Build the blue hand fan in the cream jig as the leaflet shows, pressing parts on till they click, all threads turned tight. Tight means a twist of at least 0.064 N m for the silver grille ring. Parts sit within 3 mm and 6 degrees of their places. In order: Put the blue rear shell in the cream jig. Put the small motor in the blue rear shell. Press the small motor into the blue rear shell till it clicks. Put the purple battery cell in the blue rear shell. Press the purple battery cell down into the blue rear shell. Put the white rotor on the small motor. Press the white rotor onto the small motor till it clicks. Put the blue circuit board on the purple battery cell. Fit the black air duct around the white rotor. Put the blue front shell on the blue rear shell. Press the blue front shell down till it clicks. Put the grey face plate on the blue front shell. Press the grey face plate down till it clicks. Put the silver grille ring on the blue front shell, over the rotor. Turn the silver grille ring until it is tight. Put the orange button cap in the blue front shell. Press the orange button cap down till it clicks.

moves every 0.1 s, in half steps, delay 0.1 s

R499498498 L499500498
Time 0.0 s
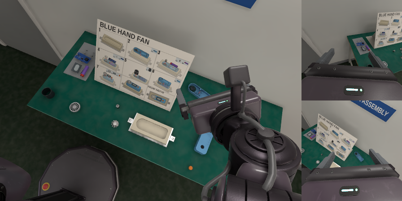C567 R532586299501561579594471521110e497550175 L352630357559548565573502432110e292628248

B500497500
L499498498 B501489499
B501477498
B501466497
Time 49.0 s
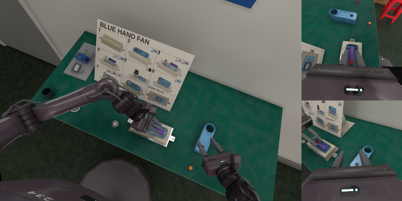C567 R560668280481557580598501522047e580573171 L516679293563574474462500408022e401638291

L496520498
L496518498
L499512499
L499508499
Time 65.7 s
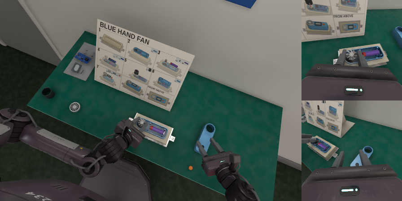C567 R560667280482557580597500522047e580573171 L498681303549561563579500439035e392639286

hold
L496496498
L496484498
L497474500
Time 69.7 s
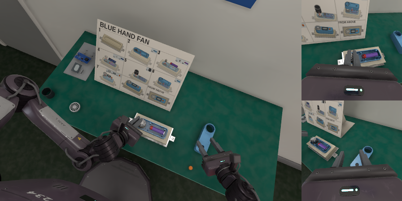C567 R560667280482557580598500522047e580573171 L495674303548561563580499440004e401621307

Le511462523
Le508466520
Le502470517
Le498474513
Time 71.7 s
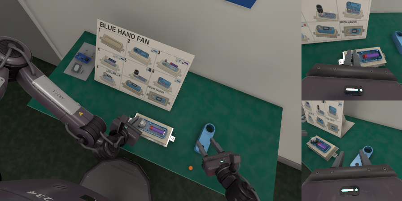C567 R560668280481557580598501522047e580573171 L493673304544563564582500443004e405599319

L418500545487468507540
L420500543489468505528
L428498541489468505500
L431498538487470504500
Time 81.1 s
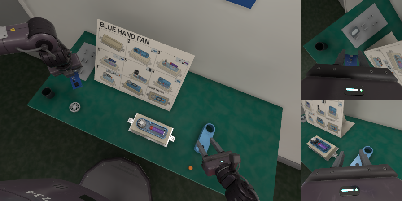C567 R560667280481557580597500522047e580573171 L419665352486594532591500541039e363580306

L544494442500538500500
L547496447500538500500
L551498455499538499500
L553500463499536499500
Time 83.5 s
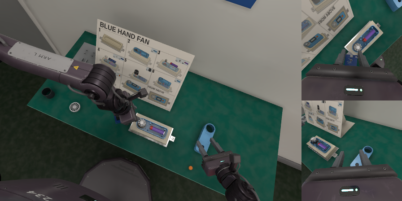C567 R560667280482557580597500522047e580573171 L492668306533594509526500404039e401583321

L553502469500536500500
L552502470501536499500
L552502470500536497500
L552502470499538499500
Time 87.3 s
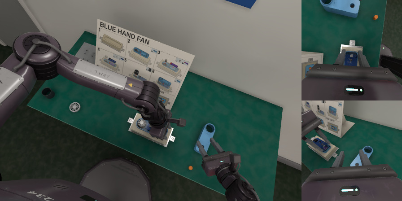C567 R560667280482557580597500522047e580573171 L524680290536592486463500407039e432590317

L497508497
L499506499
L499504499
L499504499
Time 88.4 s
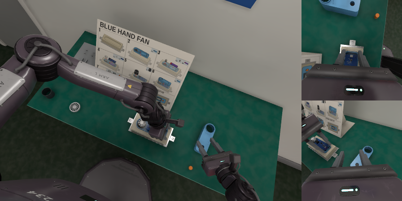C567 R560667280482557580597500522047e580573171 L524683290536592486463500407039e431592317

L499502499500500500508
hold
hold
hold
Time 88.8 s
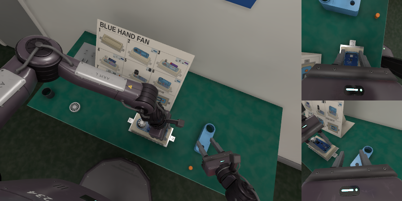C567 R560667280482557580597500522047e580573171 L525684290536592485463500407047e432592316

L496498498
hold
hold
hold
L497482500
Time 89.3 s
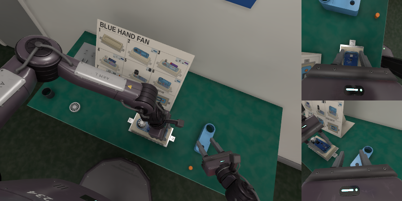C567 R560667280482557580597500522047e580573171 L524684290536592485463500407047e432592316

L494468500500498500512
L482470504500494497500
L462480509499488496500
L434488518497478494500
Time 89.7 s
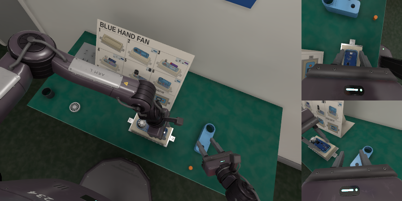C567 R560667280481557580597500522047e580573171 L522679290538592487466500406047e429590318

L412492523497472491500
L402492525497468489500
L399492527497466489500
L399494527499466490500
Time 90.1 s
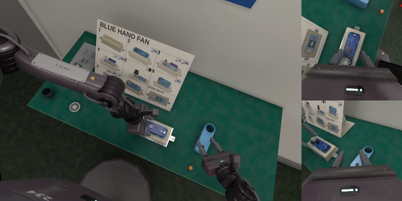C567 R560667280481557580597500522047e580573171 L503677296546589494487500401059e406590321

L399494527499468490500
L397494529500468489500e377488457
L397494531502466490500e380486446
L397494531502466490500e381490431
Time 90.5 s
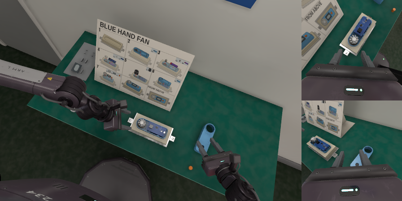C567 R560667280481557580597500522047e580573171 L481675302553585507513500401059e378589314

L396496530503466489500e386488415
L395496529504466490500
L396498530504466490500
L396500533504466490500
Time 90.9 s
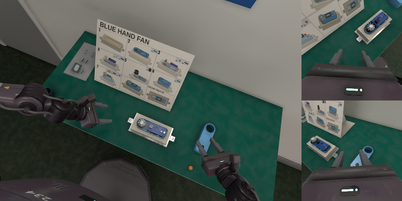C567 R560667280482557580597500522047e580573171 L458674309555580523538500408059e352586296

L395502531504466490500
L395502531506468492500
L395502531506468492500
L393504530507466490500
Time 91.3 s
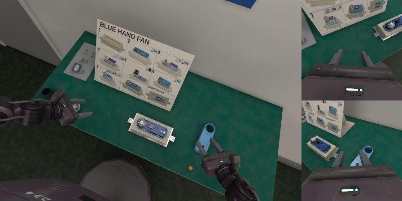C567 R560667280482557580597500522047e580573171 L435675316553575540560500420059e338580274

L393506530509466492500e483476436
L393506530509466495500
L395504531509466495500e496476470
L395506529509466495500e499480482
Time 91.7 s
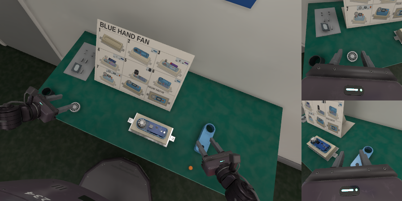C567 R560667280482557580597500522047e580573171 L411676323544569557579500438059e334573259

L395506529509466495500e500486489
L400504526509468495500e501488499
L415502521507474496500
L439502517506482497500
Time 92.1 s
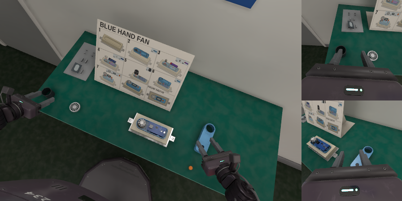C567 R560667280482557580597500522047e580573171 L389677329532564570591500459059e334569257

L460500510504488499500
L482500504503492500500
hold
hold
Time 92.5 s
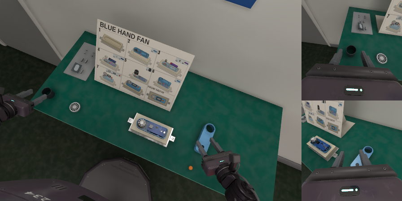C567 R560667280482557580597500522047e580573171 L381677331526562574594500467059e334569256

hold
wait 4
L501500499
hold
hold
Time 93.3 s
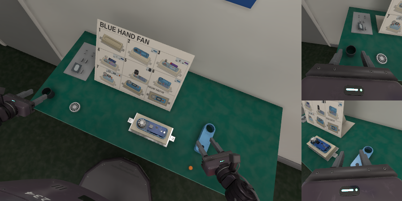C567 R560667280482557580597500522047e580573171 L382678331526562574594500467059e334569257

hold
L505508514
L511520529500502500500
L512530536
L508532531
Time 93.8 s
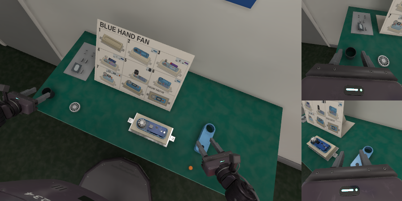C567 R560667280482557580598500522047e580573171 L383681336527562574594500466059e335572260

L505530517e512522544
L503526503
L500516497
hold
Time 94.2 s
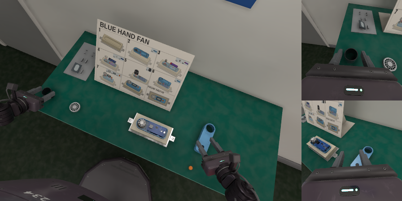C567 R560667280482557580597500522047e580573172 L384687339527562574594500466059e337577270

hold
L500498497500500500481
hold
hold
hold
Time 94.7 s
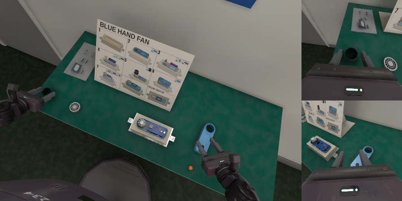C567 R560667280482557580597500522047e580573172 L384687339527562574594500466059e337577270

hold
hold
hold
L499498499500500500495
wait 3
L500478497
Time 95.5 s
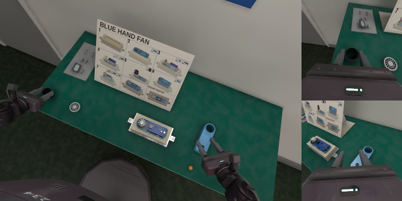C567 R560667280482557580597500522047e580573172 L384687339527562574594500466043e337577270

L501456499
L511444495500502500500
L523442489500506500500
L543454484501510499500
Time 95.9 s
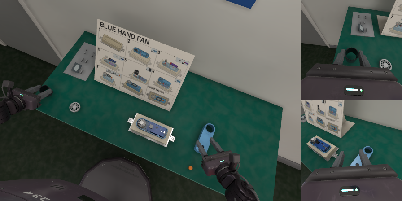C567 R560667280482557580597500522047e580573172 L385680339527562574594500466043e335572263

L566470479501514499500
L586482474500518500500
L598488467500522500500
L603490463500522500500
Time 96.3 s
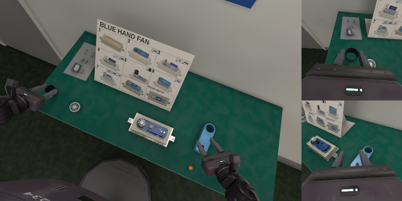C567 R560667280482557580598500522047e580573172 L399672335535562571590500456043e335570261

L604490464500522500500
L601490464500522500500
L603490463501522499500
L601490464501522499500
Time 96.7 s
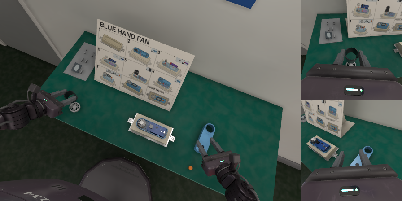C567 R560667280482557580597500522047e580573172 L422670327546562564581500442043e336575269

L601490464500522500500
L603490463500522500500
L603488463500522500500
L600490463500522500500
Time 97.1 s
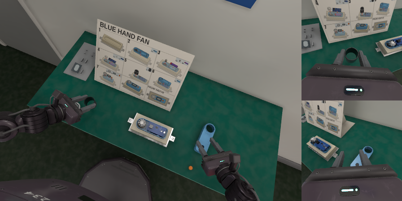C567 R560667280482557580598500522047e580573172 L445668319556561556570500429043e341584280

L601488464499522499500
L600488463499522499500e555538564
L601488461500522500500
L600490463500524500500
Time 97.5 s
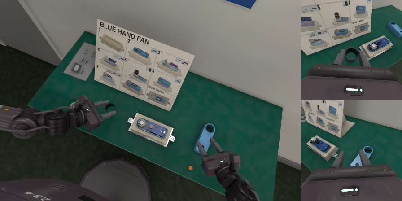C567 R560667280482557580598500522047e580573171 L468666312565561545558500418043e351593293

L598490464500522500500
L590490467500520500500
L576494469500518500500
L554508479500512500500
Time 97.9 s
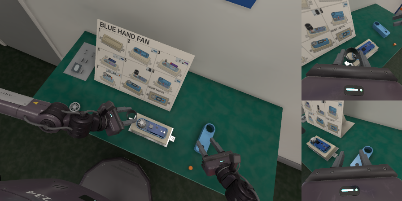C567 R560667280482557580598500522047e580573171 L490664304571562534543500410043e368601305

L533522485500508500500
L514526492e522512506
L502526496e513510502
L496520498e506506500
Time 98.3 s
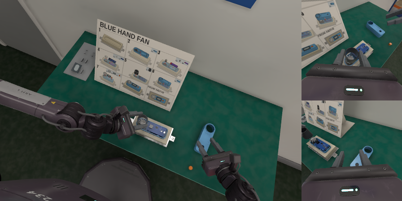C567 R560667280482557580598500522047e580573171 L499668301573562529537500407043e376605309

L497512500
hold
hold
hold
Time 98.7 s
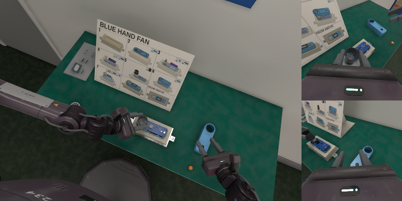C567 R560667280482557580598500522047e580573171 L499671301573562529537500407043e377606309

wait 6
L496500498
hold
L496500498
hold
hold
L497498500
hold
L499498501
hold
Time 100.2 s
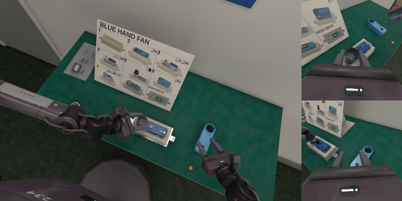C567 R560667280482557580597500522047e580573171 L498671301573562529537500407043e377606309

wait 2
L497500500
L496500501
L494502503
L496500504
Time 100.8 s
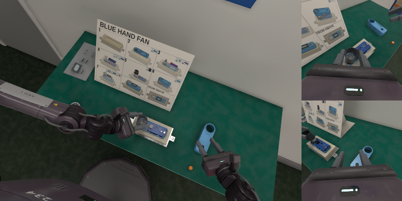C567 R560667280482557580597500522047e580573171 L498671301573562529537500407043e377606309

hold
hold
hold
L499502499500500497500
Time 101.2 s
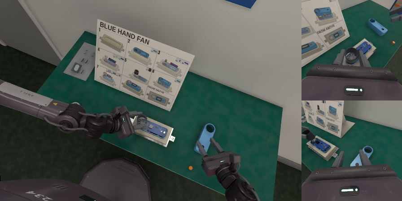C567 R560667280482557580597500522047e580573171 L498672302573562529537500407043e376605309

L497504500502500496500
L496510498
L497514500
L499516499
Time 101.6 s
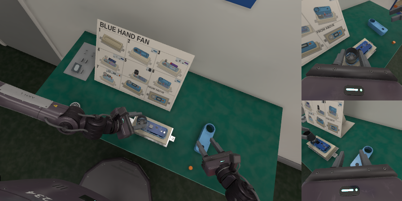C567 R560667280482557580597500522047e580573171 L498673302574560530537500407043e376606308

L499518499
L499516499
L499512499
L499508499
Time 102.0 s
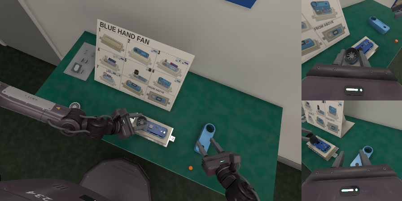C567 R560667280482557580597500522047e580573171 L498677302574560530537500407043e377608308

L499506499
hold
hold
L496486498
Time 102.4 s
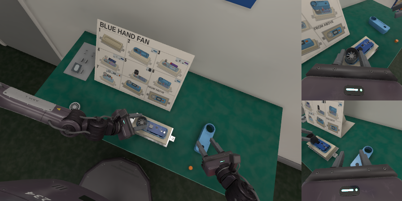C567 R560667280482557580597500522047e580573171 L498677302574560530537501407043e378609308

L496470498
L499460499
L497468497
L497486500
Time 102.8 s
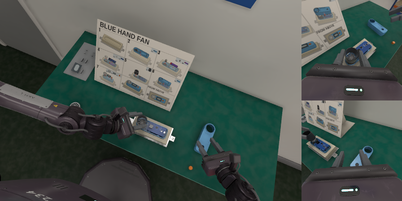C567 R560667280482557580597500522047e580573171 L498672302574560529537500407043e376607308

L497500500
L499504499
hold
hold
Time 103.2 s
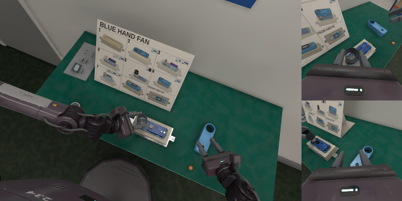C567 R560667280482557580598500522047e580573171 L498671302574560530537500407043e376606308

hold
hold
hold
hold
L497498500
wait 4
L499502499
L497506497
L497510497501500501500
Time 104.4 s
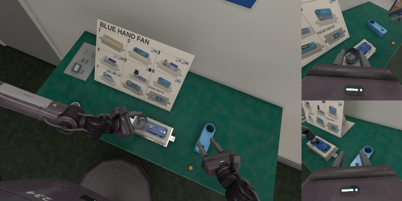C567 R560667280482557580597500522047e580573171 L498671302574560530537500407043e376606308

L499514499
L499518499
L499518499
L499514499
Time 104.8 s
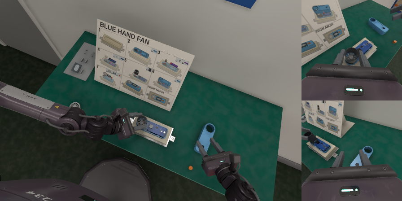C567 R560667280482557580597500522047e580573171 L498675302573561530537501407043e377608308

L497512500
L499508499
L499506499
hold
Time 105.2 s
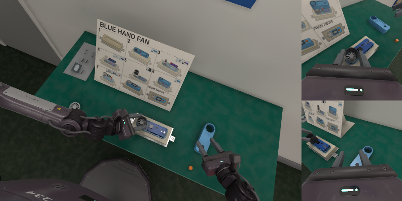C567 R560667280482557580597500522047e580573171 L498677302574561530537501407043e378609308

L496504498
hold
hold
L496486498
L496468498
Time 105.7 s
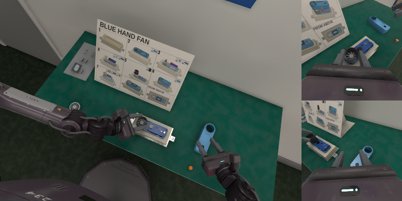C567 R560667280482557580597500522047e580573171 L498677302574561530537501407043e378609307

L499460499
L497468500e496482507
L497486500
L499500499
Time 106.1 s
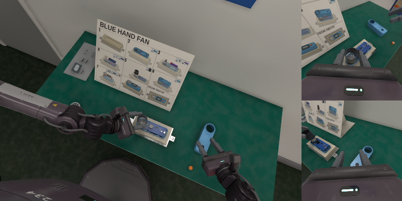C567 R560667280482557580597500522047e580573171 L498670302574561530537501407043e376606308

L499504499
hold
hold
hold
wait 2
